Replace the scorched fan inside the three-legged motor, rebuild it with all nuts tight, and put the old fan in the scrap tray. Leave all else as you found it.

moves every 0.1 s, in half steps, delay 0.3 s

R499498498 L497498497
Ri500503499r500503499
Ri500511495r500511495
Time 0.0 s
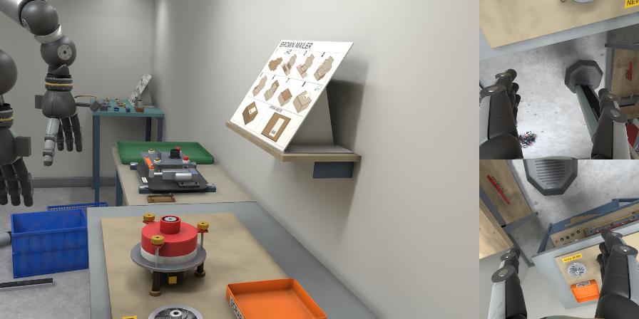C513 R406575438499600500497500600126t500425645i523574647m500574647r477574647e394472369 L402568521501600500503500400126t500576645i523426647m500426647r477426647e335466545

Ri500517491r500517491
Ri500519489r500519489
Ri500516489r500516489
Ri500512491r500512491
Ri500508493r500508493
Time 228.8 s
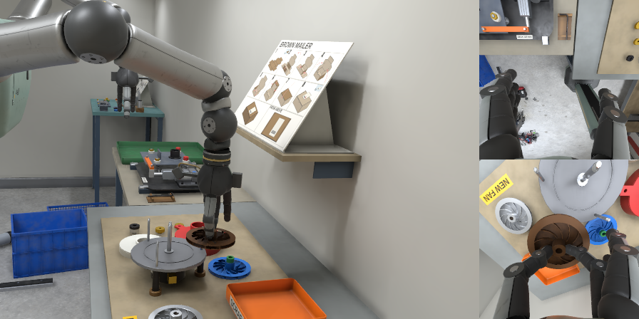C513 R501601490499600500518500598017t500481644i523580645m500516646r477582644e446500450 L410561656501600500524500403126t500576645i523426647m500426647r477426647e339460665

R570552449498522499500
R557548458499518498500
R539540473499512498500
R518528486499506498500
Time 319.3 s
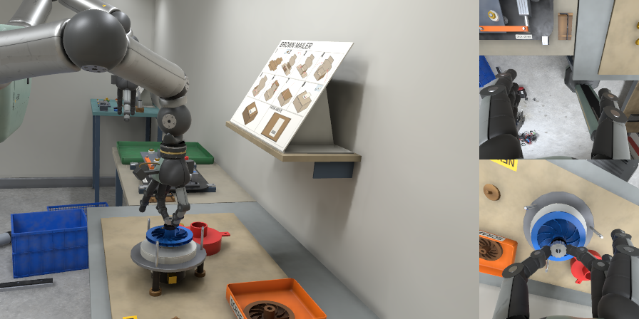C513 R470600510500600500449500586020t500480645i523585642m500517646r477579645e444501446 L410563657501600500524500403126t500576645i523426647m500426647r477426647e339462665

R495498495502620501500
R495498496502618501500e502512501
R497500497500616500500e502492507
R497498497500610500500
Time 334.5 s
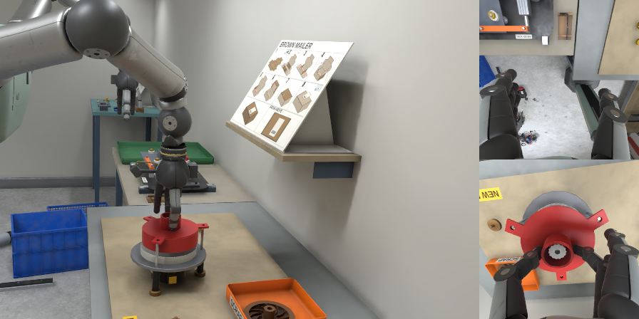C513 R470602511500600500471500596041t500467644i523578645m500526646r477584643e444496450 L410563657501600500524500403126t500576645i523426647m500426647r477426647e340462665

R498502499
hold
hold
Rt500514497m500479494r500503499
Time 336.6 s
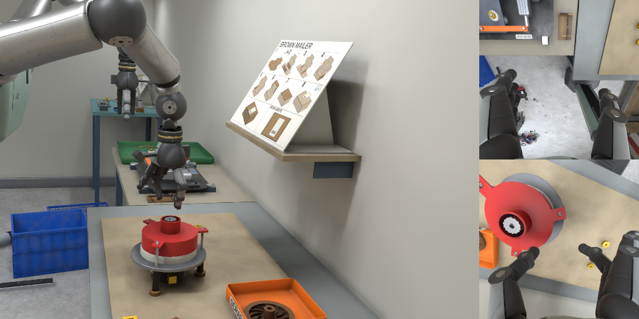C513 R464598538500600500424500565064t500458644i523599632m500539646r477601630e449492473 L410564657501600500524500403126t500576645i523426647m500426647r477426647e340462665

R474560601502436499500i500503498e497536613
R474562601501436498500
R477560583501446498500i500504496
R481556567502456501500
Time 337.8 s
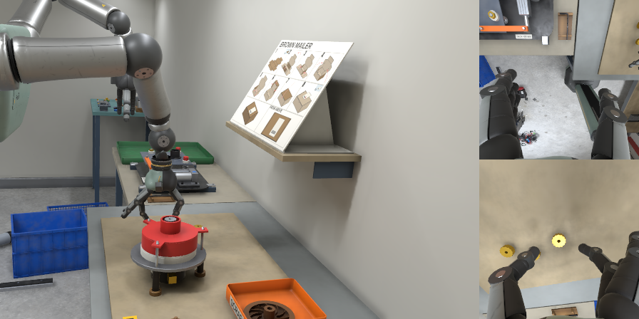C513 R454626578500600500401500484063t500458644i523602629m500539646r477601631e448508517 L410563657501600500524500403126t500576645i523426647m500426647r477426647e340462665

hold
R498516493t500502500m500498500r500502498
R496532491t500505500m500495500
R498534493t500509500m500491500
R499526498t500511500m500489500
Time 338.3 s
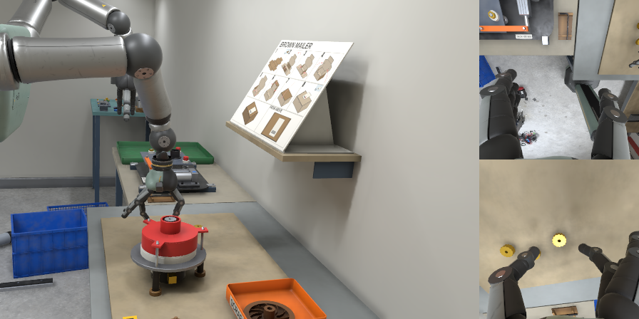C513 R454629577500600500401500484062t500459644i523602629m500539646r477600631e448509517 L410563657501600500524500403126t500576645i523426647m500426647r477426647e340462665

R499518498t500512500m500489500
R497510497t500511500m500489500
R499502498t500511500m500488500
Rt500511500m500490500
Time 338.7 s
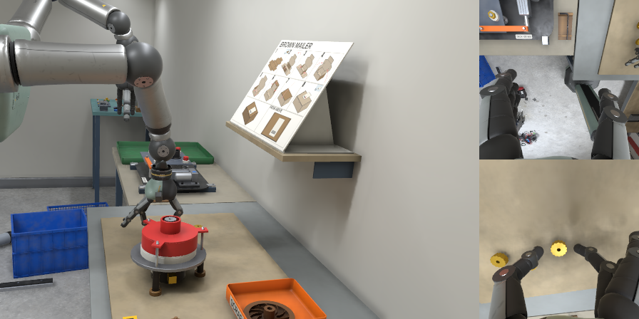C513 R454634577500600500401500484042t500468645i523602629m500528647r477600632e448514518 L410563657501600500524500403126t500576645i523426647m500426647r477426647e340462665

Rt500504500m500495500
Rt500500499
Rt500505498i500498502m500490496r500501499
Rt500511496i500495504m500482492r500498501
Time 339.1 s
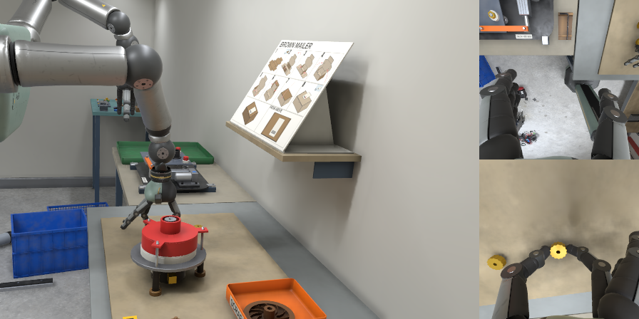C513 R454634577500600500401500484023t500478645i523602629m500519647r477600632e448514518 L410563657501600500524500403126t500576645i523426647m500426647r477426647e340462665

Rt500515495i500494505m500478490r500495504
Ri500494505r500494504
Ri500494505r500496503
R499486498t500512496i500493505m500483493r500497502
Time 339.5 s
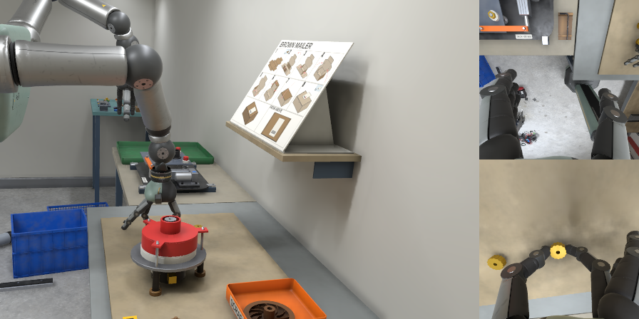C513 R454634577500600500401500484020t500478644i523598632m500516646r477595636e448514518 L410563657501600500524500403126t500576645i523426647m500426647r477426647e340462665

R499472496500498500500t500507498i500493504m500489497
R499454483500488500500t500505498i500493504m500492497e502460486
R497440466500474500500i500493504m500491497r500501499e504442472
R499428444500456500500i500493504e503424453
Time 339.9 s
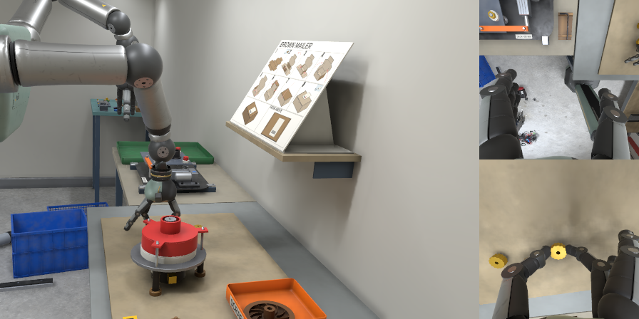C513 R454631577500600500401500484020t500479644i523590638m500517646r477587641e448512517 L410563657501600500524500403126t500576645i523426647m500426647r477426647e340462665

R499422423498442499500t500507498i500493504m500489496e505428429
R500422411498432499500t500508498i500493503m500487496e506438412
R501424407499428502500t500510497m500485494e499438408
R500426404499426502500t500511496m500483493e492444402
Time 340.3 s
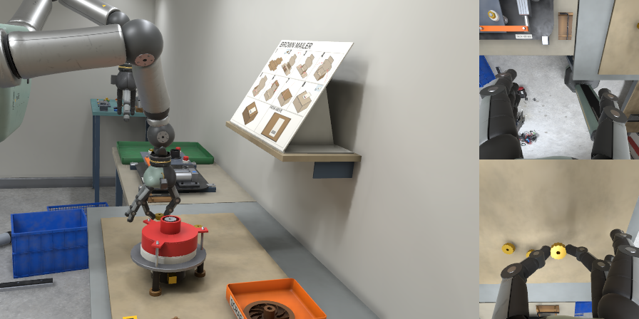C513 R454617566501600500411501454021t500478644i523582643m500517646r477584643e449497506 L410564657501600500524500403126t500576645i523426647m500426647r477426647e340462665

R500430404498424501500t500513496m500481492e487452399
R501434401498420499500t500514495m500479491e482466393
R500442402498422499500e481480391
R499456408498428501500e480492401
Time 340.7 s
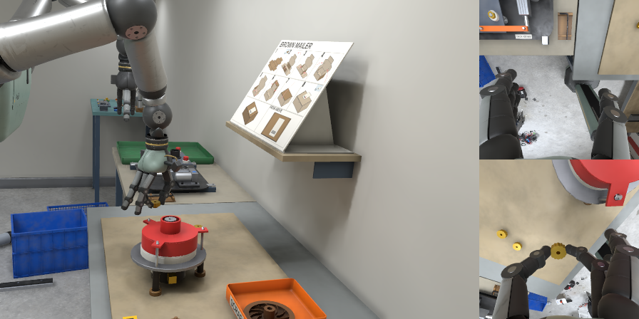C513 R455601545500600500449500414020t500479644i523577645m500517646r477584643e448485484 L410563657501600500524500403126t500576645i523426647m500426647r477426647e340462665

R499474423498438501500e484504417
R499498450500460500500e496524449
R501514475500480500500e504524478
R501514490498492501500t500511496m500482493e505514495
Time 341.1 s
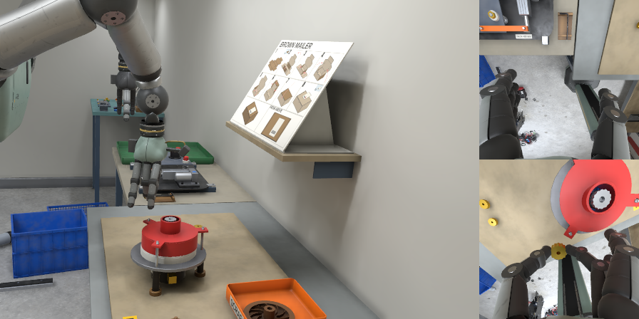C513 R455591526500600500500500400019t500479644i523577645m500516646r477584643e443482462 L410563657501600500524500403126t500576645i523426647m500426647r477426647e340462665

R499506498t500507498i500499501m500489496e505508505
Rt500505498i500500501m500491497e502500507
hold
hold
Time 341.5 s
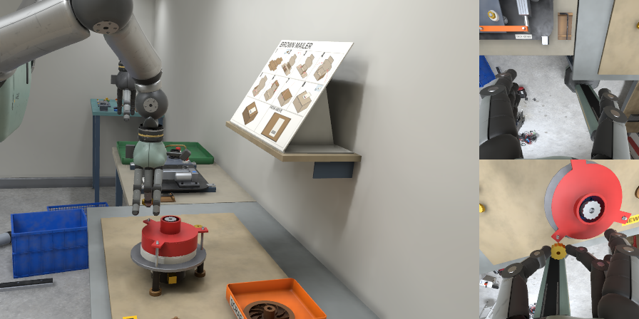C513 R455594523500600500510500400020t500479644i523577645m500517646r477584643e444486458 L410564657501600500524500403126t500576645i523426647m500426647r477426647e340462665

Rm500491497
R501498498
hold
hold
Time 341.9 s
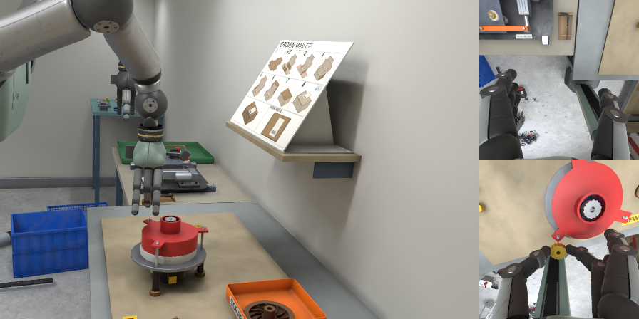C513 R455594523500600500509500400021t500478644i523578646m500517646r477584643e444485459 L410563657501600500524500403126t500576645i523426647m500426647r477426647e340462665

hold
R501516498
R504532499
R504532499
R501526498
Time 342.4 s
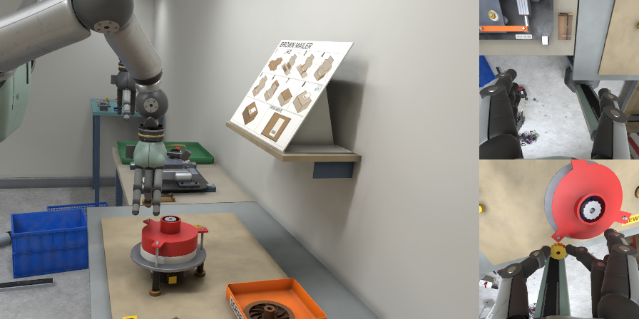C513 R455594523500600500509500400021t500478644i523578646m500517646r477584643e444486459 L410563657501600500524500403126t500576645i523426647m500426647r477426647e340462665

R499518498
R497510497
R498504499
R498504499
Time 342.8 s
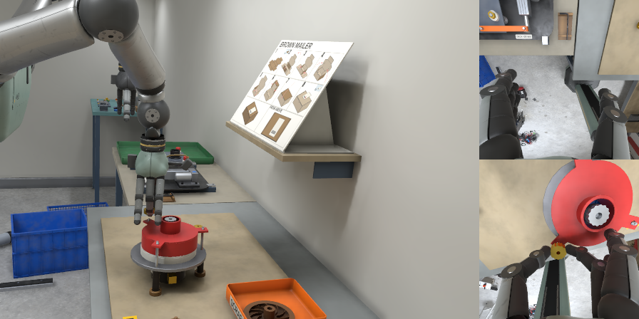C513 R456601523500600500509500400021t500478644i523578646m500517646r477584643e446490460 L410563657501600500524500403126t500576645i523426647m500426647r477426647e340462665

R499504498
hold
R499500498t500507498i500500499m500490496
Rt500506499m500491497
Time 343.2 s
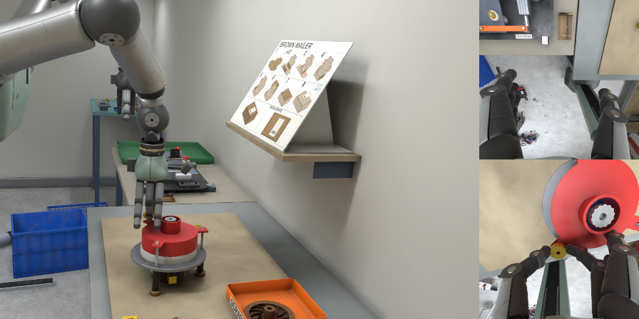C513 R456603523500600500509500400021t500478644i523578646m500517646r477584643e447491461 L410563657501600500524500403126t500576645i523426647m500426647r477426647e340462665

hold
hold
R496500499501516498500t500507498
R497500497502534499500
R497500497502550501500
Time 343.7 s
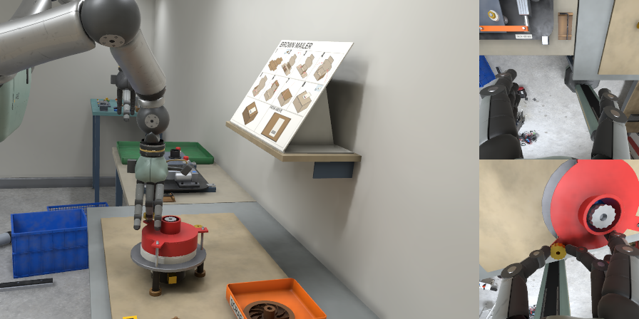C513 R456603523500600500509500400021t500478645i523577645m500517646r477584643e447491461 L410563657501600500524500403126t500576645i523426647m500426647r477426647e340462665

R497500497500568500500t500508497m500488495
R497500497500588500500t500507498m500489496e502510499
R496500499502600501500t500509497m500487495
R494500498502604501500t500510497m500484494
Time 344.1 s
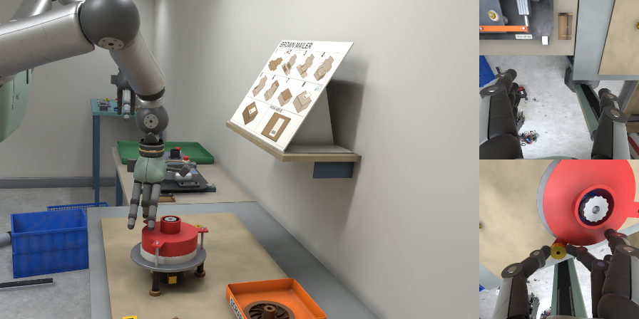C513 R456603523500600500480500402021t500479645i523577645m500517646r477584643e447493459 L410563657501600500524500403126t500576645i523426647m500426647r477426647e340462665

R496500499502608501500t500512496m500482493e503512497
R496500501500610500500t500513495m500480491
R495500503500608500500t500515494m500478490
R497498503502606499500
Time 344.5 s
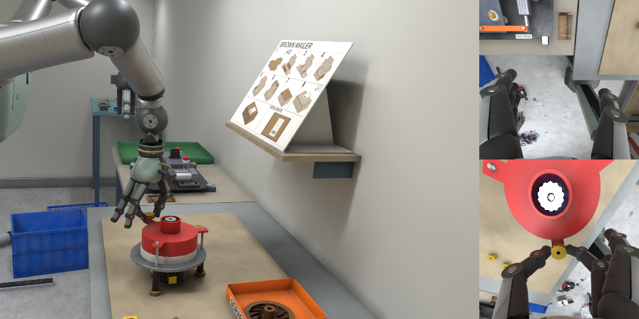C513 R456603523500600500419500442020t500479644i523577645m500517646r477584643e447496457 L410563657501600500524500403126t500576645i523426647m500426647r477426647e340462665

R497498503502608499500
R499498504502606499500e502512499
R499498504502608501500
R501498504500606500500
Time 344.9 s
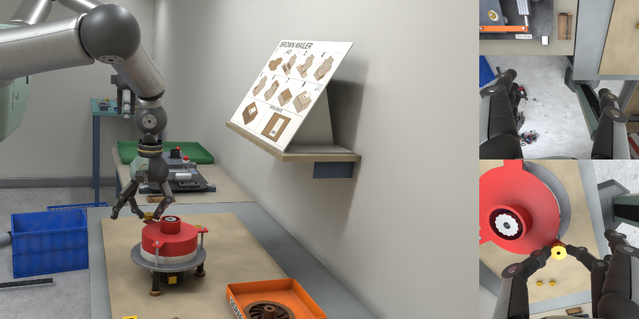C513 R455603523500600500402500519019t500480644i523577645m500517646r477584643e448500456 L410563656501600500524500403126t500576645i523426647m500426647r477426647e340462665

R501498504500608500500e505512505
R503498503502608499500
R503498503502608499500e501498504
R504498501502610499500e499488510
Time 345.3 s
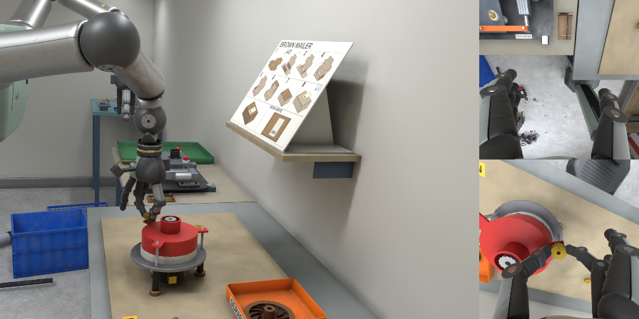C513 R454603523500600500446500584019t500479644i523577645m500517646r477584643e448502456 L410563657501600500524500403126t500576645i523426647m500426647r477426647e340462665

R506496502501608498500
R506496502500608500500
R506496500502606501500e501510496
R505496497502606499500e498492499
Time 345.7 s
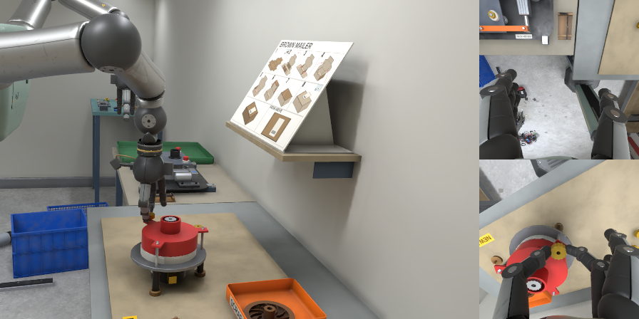C513 R455603524500600500524500597019t500479644i523577645m500517646r477584643e448502457 L410563657501600500524500403126t500576645i523426647m500426647r477426647e340462665

R505494497501600498500e499484504
R503494497501562498500
hold
hold
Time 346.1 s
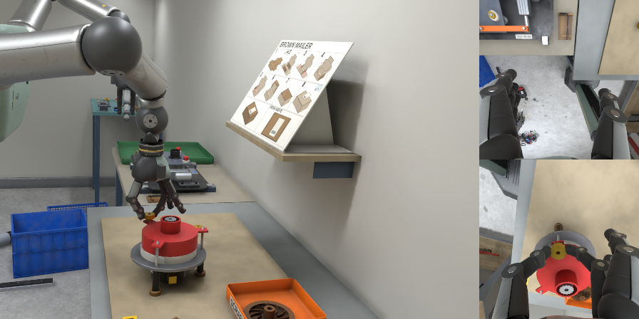C513 R455603524500600500591500542019t500479644i523577645m500516646r477584643e448502457 L410563657501600500524500403126t500576645i523426647m500426647r477426647e340462665

R501494496500500500500
hold
hold
R502496494501496498500t500511496m500484494r500504498
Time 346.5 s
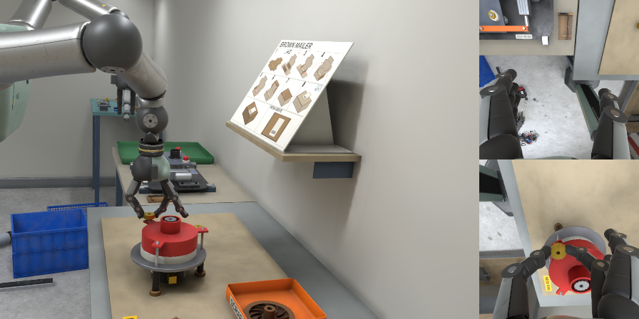C513 R455603524500600500594500534019t500479644i523577645m500516646r477584643e448502457 L410563657501600500524500403126t500576645i523426647m500426647r477426647e340462665

R502496494501490498500t500504499m500494498r500501499
R500494494500478500500t500499500m500501500r500499500
R500496492498462499500r500499501
R500498494498430499500e499486504
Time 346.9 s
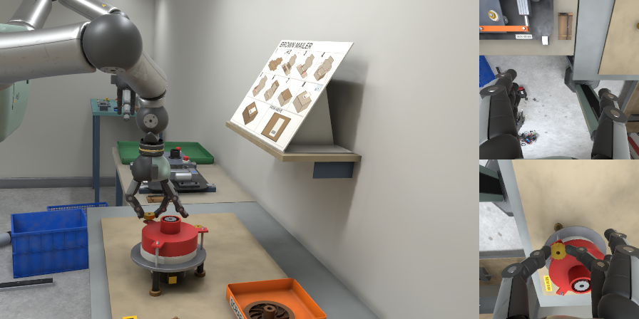C513 R455603524500600500594500535020t500479644i523577645m500516646r477585643e448502456 L410563657501600500524500403126t500576645i523426647m500426647r477426647e340462665

R499498498500402500500t500500499m500500499
R498498499500390500500t500498500i500505498m500503500r500503499e498482508
R499498498498386499500m500503500
R496498499498386499500
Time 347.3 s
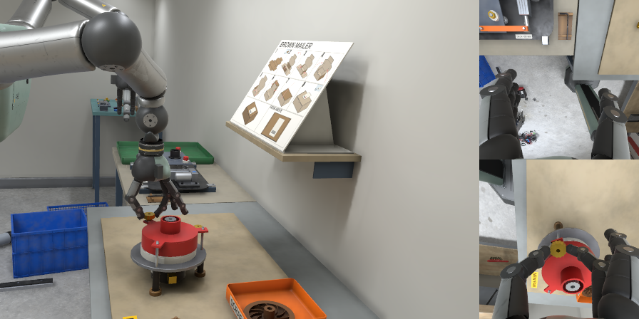C513 R456603524500600500565500576024t500477644i523577645m500519646r477584643e448500457 L410563657501600500524500403126t500576645i523426647m500426647r477426647e340462665

R496498499500388500500i500510494m500502500r500507495e498484508
R497500497500386500500t500500501i500515491r500512491
R499500498498386499500i500516490r500510493
R499500498498386499500i500512492e499484512
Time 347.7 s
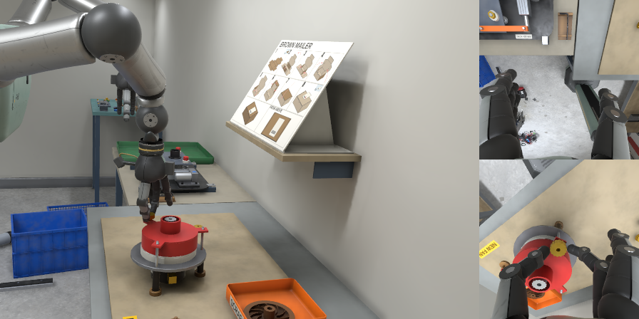C513 R455602524500600500496500600028t500475644i523582643m500521646r477586642e447496458 L410563657501600500524500403126t500576645i523426647m500426647r477426647e340462665

R499498498500388500500i500506495r500510492
R499498498500386500500i500503497e497482512
R497500497498386499500i500503497r500504496
R497498497498388499500r500503497e501500502
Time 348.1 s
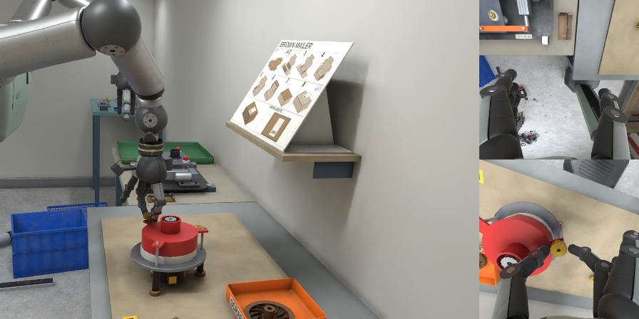C513 R455603524500600500422500563029t500475645i523600631m500522646r477596635e447493459 L410563657501600500524500403126t500576645i523426647m500426647r477426647e340462665

R499498498500386500500r500503497
R499500498500388500500
R499498496498388499500
R499498498498386499500e502508499
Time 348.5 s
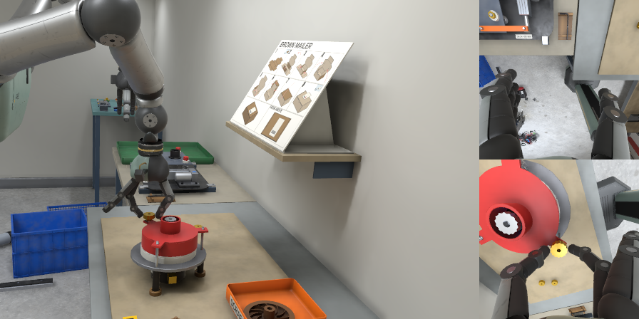C513 R455603524500600500402500482029t500475645i523599632m500522646r477599632e447491460 L410563657501600500524500403126t500576645i523426647m500426647r477426647e340462665

R498498499500386500500r500504496
R499500498500388500500
R501500498500394500500e502504501
R499500498498432499500
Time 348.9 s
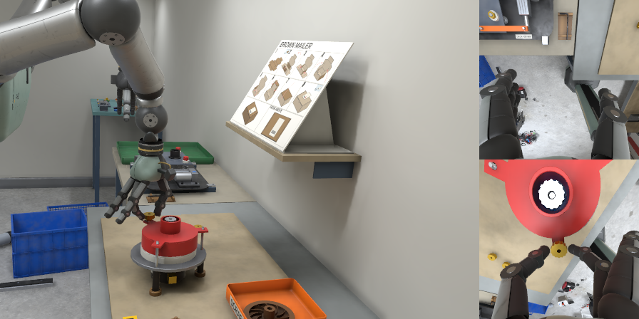C513 R455603523500600500449500414029t500475645i523600632m500522646r477600631e447491460 L410563657501600500524500403126t500576645i523426647m500426647r477426647e340462665

hold
hold
R499498498502500501500
hold
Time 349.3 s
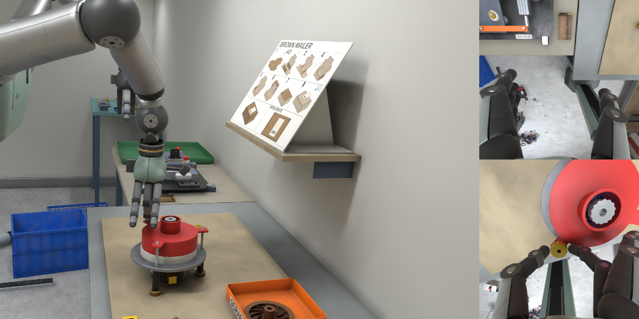C513 R456603523500600500508500400029t500475645i523600632m500522646r477600631e447491460 L410563657501600500524500403126t500576645i523426647m500426647r477426647e340462665

hold
R499498498500504500500t500503499i500503497m500499500r500503498
R498498499500510500500t500506499m500496500
R498500499500518500500t500506500
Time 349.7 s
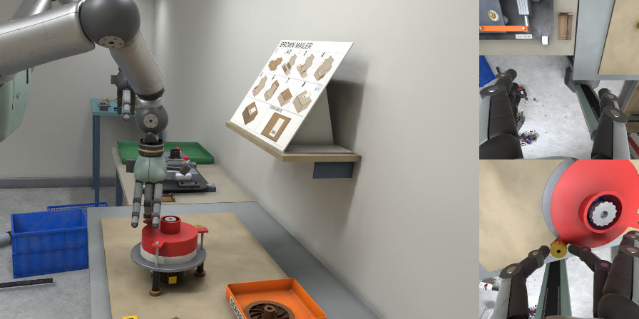C513 R456603523500600500508500400029t500475645i523600632m500522646r477600631e447492460 L410563657501600500524500403126t500576645i523426647m500426647r477426647e340462665

R499500498500530500500t500501500m500496500
R497500497501562498500t500501500m500499500
R497500497501596498500t500507497i500502498m500491497r500498502
R497500497502612501500t500513495i500499501m500483493r500494505
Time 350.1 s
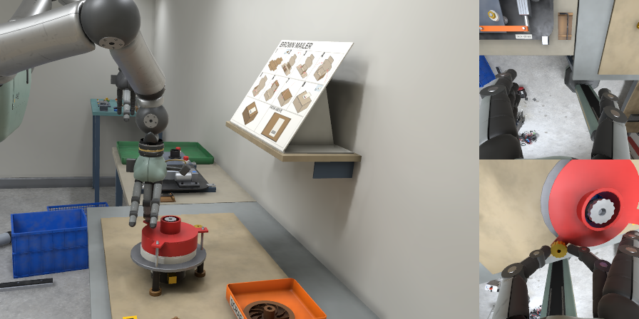C513 R456603523500600500494500400024t500478645i523599632m500520647r477602629e447492460 L410563657501600500524500403126t500576645i523426647m500426647r477426647e340462665

R499498498502614501500t500517493i500496503m500477490
R498498499500614500500t500516494i500494504r500494505e504514501
R498498499500614500500i500494504r500494505
R498498499502614499500i500493504r500493505
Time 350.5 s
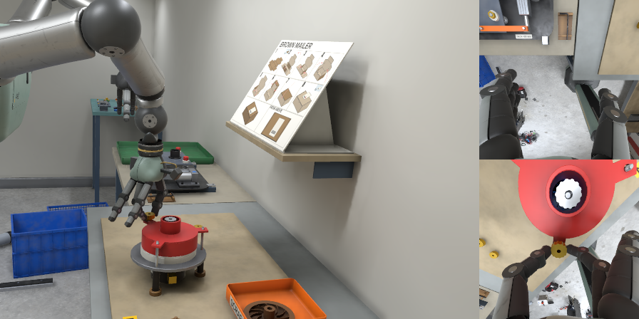C513 R455603523500600500433500426020t500480645i523597634m500518646r477599632e447497457 L410563657501600500524500403126t500576645i523426647m500426647r477426647e340462665

R498498499502612499500i500493504r500493505e502512494
R498498499502614501500i500493504
R500498500502614501500i500493504r500495503
R500498500500616500500i500493504
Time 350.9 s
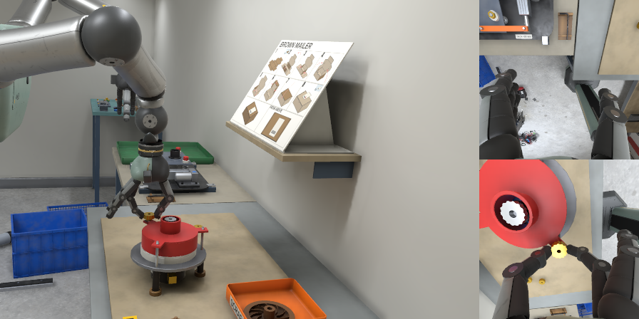C513 R455603523500600500400500503020t500480644i523589639m500518646r477592638e448500456 L410563657501600500524500403126t500576645i523426647m500426647r477426647e340462665

R500498500500614500500i500493503e503510503
R500498500502614499500r500497502e499488504
R500498500502614499500e499488504
R500498500502616501500
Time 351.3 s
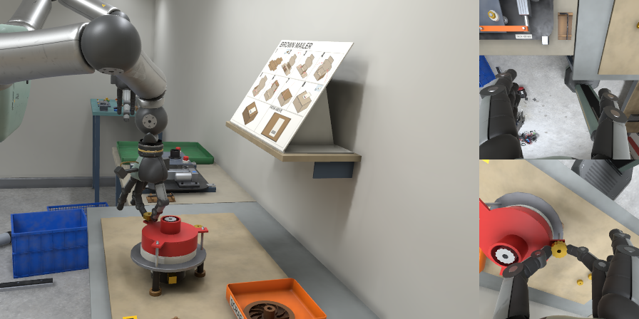C513 R455603523500600500437500578020t500480644i523581644m500518646r477586642e448503456 L410563657501600500524500403126t500576645i523426647m500426647r477426647e340462665

R501498498502616501500r500500499e501508498
R501498498500612500500e500490506
R501498498500614500500r500499500e500490506
R501498498501616498500r500496502
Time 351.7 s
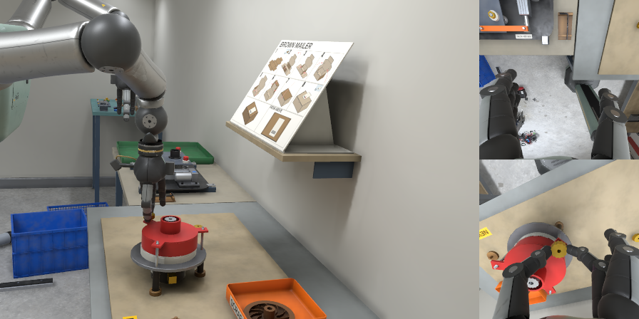C513 R455603524500600500528500596020t500480644i523577645m500518646r477583643e448503456 L410563657501600500524500403126t500576645i523426647m500426647r477426647e340462665

R501498498502606499500r500494503
R501498498502566499500
R501498498500524500500
R501498498
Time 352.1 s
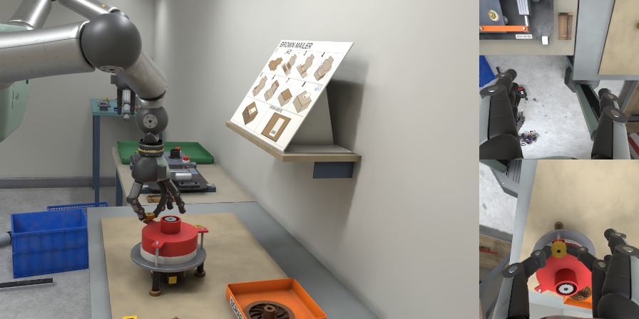C513 R455603524500600500590500543020t500480645i523577645m500518646r477580644e448504456 L410563657501600500524500403126t500576645i523426647m500426647r477426647e340462665

hold
Rt500512496m500484494
R501498498501494498500t500504499m500494499
R501498498501488498500t500499500m500501500e499492502
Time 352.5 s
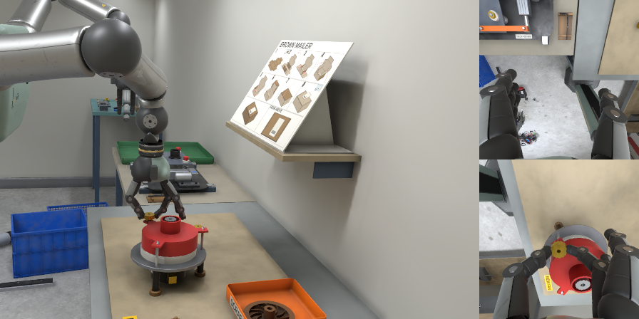C513 R455603524500600500594500533020t500480645i523577645m500518646r477578645e448504456 L410563657501600500524500403126t500576645i523426647m500426647r477426647e340462665

R501498498500478500500
R499500498500462500500
R499500498500432500500t500500499m500501500
R499498498500402500500t500499500i500502499m500502500r500502499e498484506
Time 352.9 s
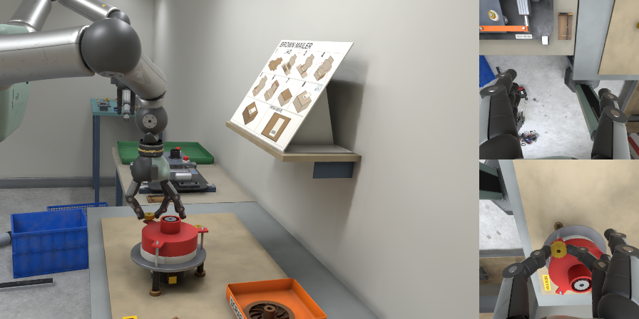C513 R456603524500600500592500538023t500478645i523577645m500519646r477578645e448503456 L410563657501600500524500403126t500576645i523426647m500426647r477426647e340462665

R498498499498388499500m500502500
R496498499498388499500t500499500
R496500499498386499500e500486508
R497500497500386500500i500502499r500502499
